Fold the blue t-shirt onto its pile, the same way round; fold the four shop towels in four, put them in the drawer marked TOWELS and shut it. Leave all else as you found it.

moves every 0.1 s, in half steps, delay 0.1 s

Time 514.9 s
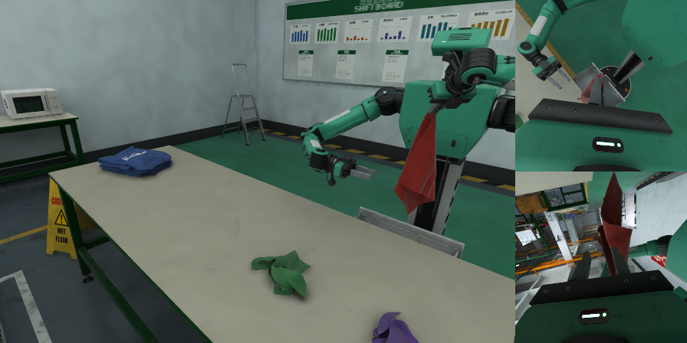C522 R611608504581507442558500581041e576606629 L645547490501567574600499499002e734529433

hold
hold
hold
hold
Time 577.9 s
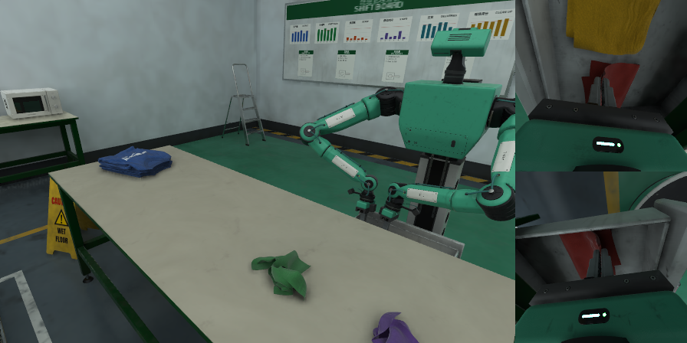C522 R629698554490598480568521570003e570598612 L648698535481598490432479430004e701615465

hold
hold
hold
R499486496 L500486497
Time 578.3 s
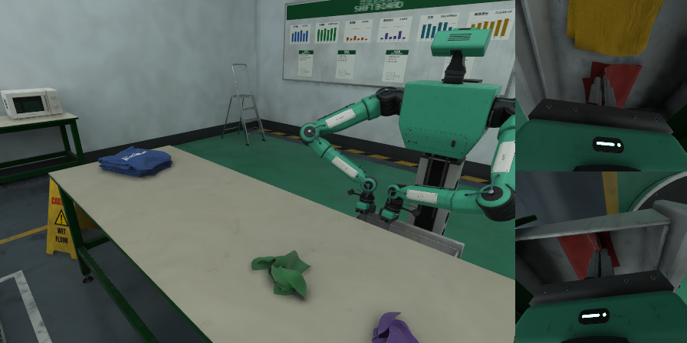C522 R629698554491598480568521570003e570598613 L648698535481598490432479430004e701616465

R496472493501500499500 L496472493501500499500
R493458490503500497500 L493456490503500497500
R492448489 L493448490503500497500
R495440491503500497500 L495442491504500496500
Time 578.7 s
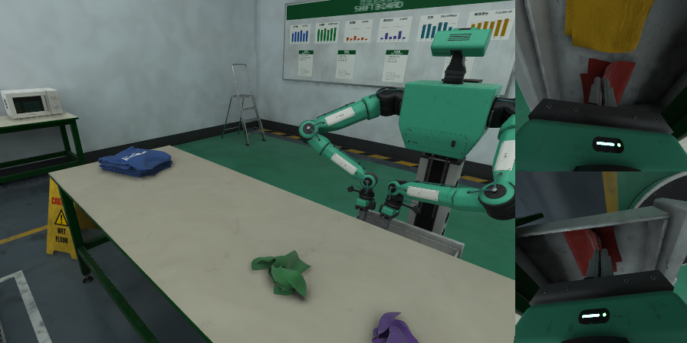C522 R627688552492598481568519571003e568593613 L646689533482598491432482429004e700611462

R496440496506502494500e486456497 L496440496504500496500e491466481
R500440497509500492500 L500440500507500493500e491464481
R501440499510500490500 L501440499510500490500
R503440500512500489500 L504440499512500489500
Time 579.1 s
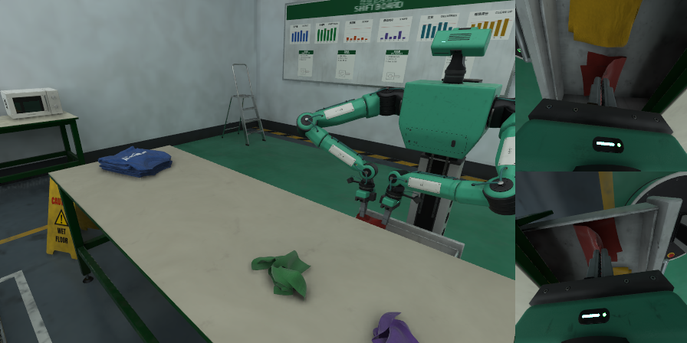C522 R627677552498599486569511571003e565583613 L646677533487599496431488428004e699604458

R504440502513500490500 L504440502512500489500
R506440503513500490500 L504440504512500489500
R506440503512500489500 L507442504512500489500
R508440506512500489500 L510440507513500488500
